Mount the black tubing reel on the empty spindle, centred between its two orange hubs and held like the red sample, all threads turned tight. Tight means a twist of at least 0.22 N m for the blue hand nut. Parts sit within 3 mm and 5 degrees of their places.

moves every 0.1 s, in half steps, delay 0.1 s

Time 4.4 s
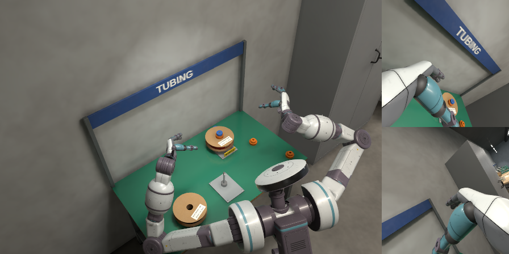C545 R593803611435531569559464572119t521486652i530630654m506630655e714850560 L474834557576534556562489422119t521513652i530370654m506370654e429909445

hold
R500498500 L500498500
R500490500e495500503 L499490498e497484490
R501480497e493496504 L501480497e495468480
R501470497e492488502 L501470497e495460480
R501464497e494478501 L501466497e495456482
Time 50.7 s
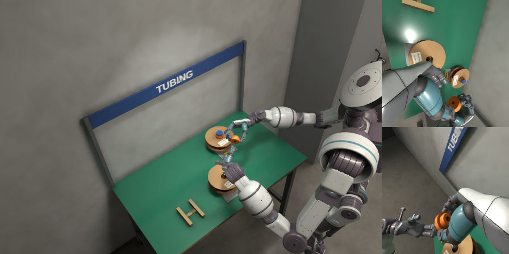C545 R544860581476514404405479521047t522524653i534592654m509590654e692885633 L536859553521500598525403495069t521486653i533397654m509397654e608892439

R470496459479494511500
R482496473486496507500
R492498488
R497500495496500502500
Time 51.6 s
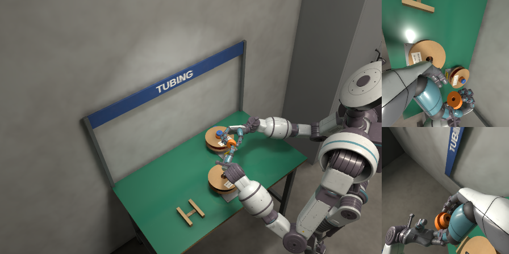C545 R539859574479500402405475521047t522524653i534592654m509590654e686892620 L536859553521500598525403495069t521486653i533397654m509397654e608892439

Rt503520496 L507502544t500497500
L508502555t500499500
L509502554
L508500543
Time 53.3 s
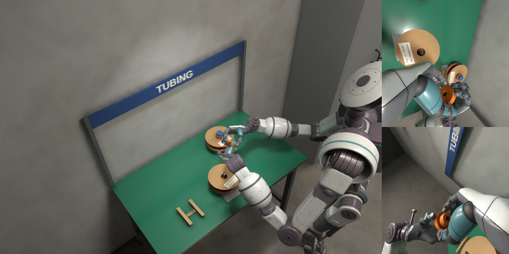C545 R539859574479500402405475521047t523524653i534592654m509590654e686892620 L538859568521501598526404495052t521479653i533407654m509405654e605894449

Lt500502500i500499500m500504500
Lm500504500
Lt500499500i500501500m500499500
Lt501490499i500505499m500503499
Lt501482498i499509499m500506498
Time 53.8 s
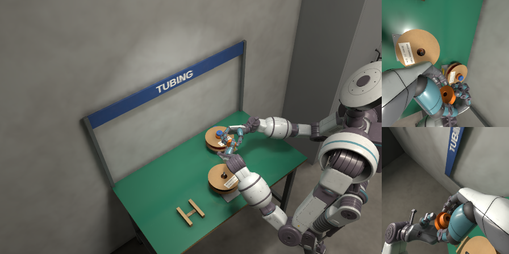C545 R539859574479500402405475521047t523524653i534592654m509590654e686892620 L538859568521501598526404495051t521479653i533407654m509408654e605894449

Lt502479496i499511498m500510497
hold
Rt500515498i499492499m500492498 Lt502480496i499512498m500510497
Rt500505500i500497500m500497500
Rt500499500i500501500m500501500
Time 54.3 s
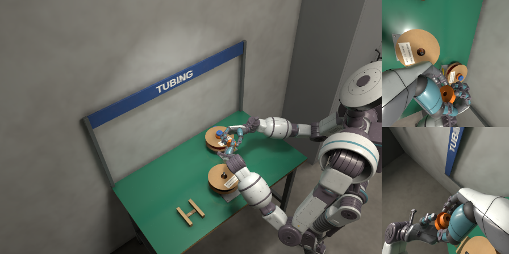C545 R539859575479500402405475521048t522523653i534592654m509591654e686892620 L538859568521501598526404495047t521476653i534408654m509409654e605894449

Lm499510498
Ri500501500m500501500
Rt501500500i500501500m500501500
R501500502t500497500i500503500m500503500
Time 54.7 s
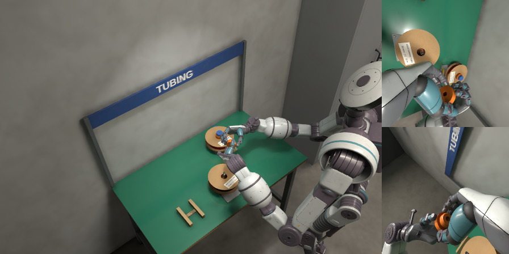C545 R539859575479500402405475521051t522521653i534594654m509592654e686892620 L538859568521501598526404495047t521476653i534408654m508410654e605894449

R503500514t500493500i500507500m500509500
R506500529t499491500i500508500m500510500
R508500543t499495500m500507500e509490518 L497502499497504504500
R512500550e510488520 L496502497491508509500
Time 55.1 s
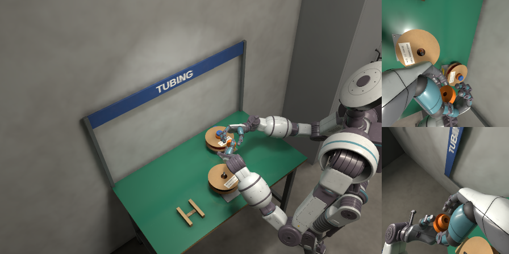C545 R540859578479500402405475521067t522514653i534601654m509602654e686891621 L538859568521501598526404495047t521476653i534408654m508410654e605894449

R511500553e509490518 L493502495486512516500
R509504549e506492517 L492506493481514521500
R502504544507498501500 L491508491479516524500
R495502538516498501500 L492502493480518526500
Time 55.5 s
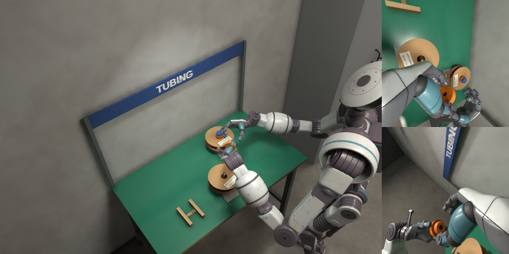C545 R542859590479502402405475520069t521513653i534602654m509603654e688888627 L537861566530517594540409504047t521476653i534408654m508410654e596888445

R488506547528498502500 L492504493480518526500
R485510555534498501500 L492506493480516526500
R483510565538500501500 L495506494477516525500
R483510565540500500500 L495504496477518525500
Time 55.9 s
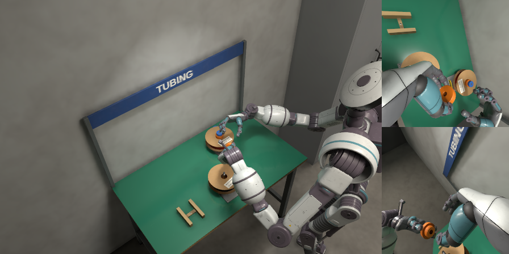C545 R539862601480524405405470512069t521513653i534602654m509603654e684880637 L536863564537538585558419511047t521476653i534408654m508410654e588881442

R484510566540498500500 L495504494480518526500
R483510565541498502500 L495504494480518526500
R483510563541500502500 L495504494479516524500
R484510562540500500500 L495504494479516524500
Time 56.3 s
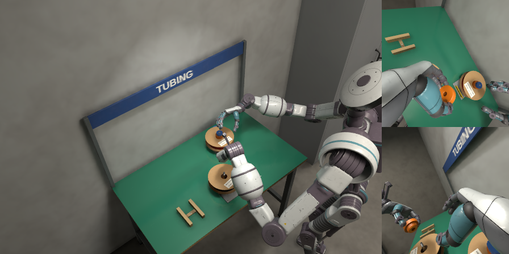C545 R536865614481547414405468503069t521513653i534602654m509603654e681873645 L535865563538555574572432513047t521476653i534408654m508410654e582876440

R484510562538498501500 L495506494479518524500
R484510562539498502500 L495506496480518526500
R484512562541498502500 L495506496478518527500
R484512562540500500500e486454534 L497506495478518527500
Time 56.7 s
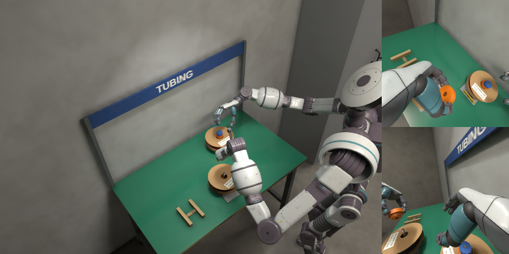C545 R532869630482572433406468491069t521513653i534602654m509603654e676861654 L533868561534575557586451512047t521476653i534408654m508410654e574868439

R483512560540500500500 L498504496479516524500
R484514562541500502500 L497508495479516524500
R483512560541498502500 L495506496480518526500
R483512560541498502500 L498506496480518526500
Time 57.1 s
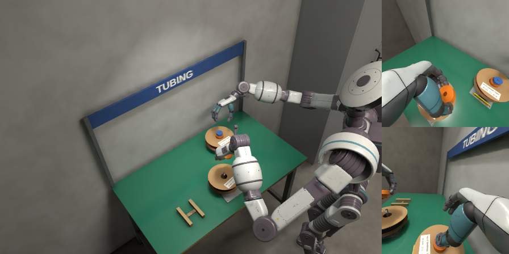C545 R529873644482588457406471481069t521513653i534602654m509603654e672853659 L532870559525588540595470507047t521476653i534408654m508410654e569863438

R482514558539498502500 L500506496479518524500
R484516557539500502500 L499508494479516524500
R483516560541500502500 L497508495480516526500
R483520560540500500500 L498508496480518526500
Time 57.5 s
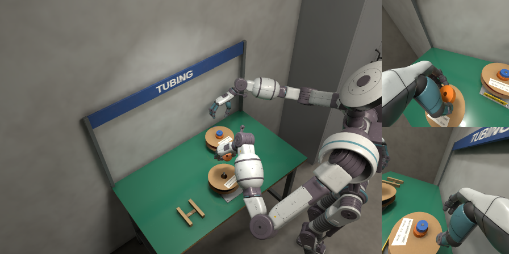C545 R526877656481596480407476474069t521513653i534602654m509603654e670849661 L532871557514596526599486499047t521476653i534408654m508410654e566860438

R483536563537498497500 L497512495479518524500
R483560560532498493500 L495520489477518521500
R484584548520498487500 L487538480478516514500
R486600534507498483500 L479552472479512508500
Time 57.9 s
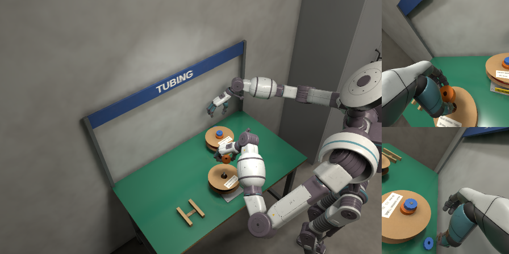C545 R523886670485599504406487467069t521513653i534602654m509603654e665845662 L530875555499600508599502486047t521476653i534408654m508410654e564856438

R489606522497500481500e450502472 L480550474487506500500e502490477
R491596513494500483500 L486532480494502496500e501490484
R496570509494500488500 L492514488498502496500
R498548505495500491500 L499510494
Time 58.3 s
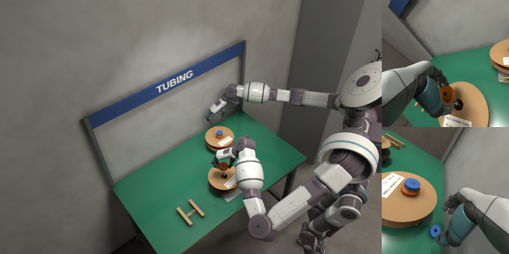C545 R521909675499600500406499466069t521513653i534602654m509603654e652845654 L526884549500600499598500481047t521476653i534408654m508410654e564854433

R499524503
R500510500
L500500500
R500502500
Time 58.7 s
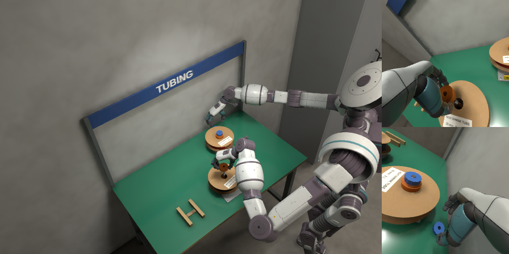C545 R521912675500600500406500467069t521513653i534602654m509603654e650845653 L526885549500600500598500481047t521476653i534408654m508410654e564854433

Lt501479496
hold
L500502500
L503514501
L506528504498500501500
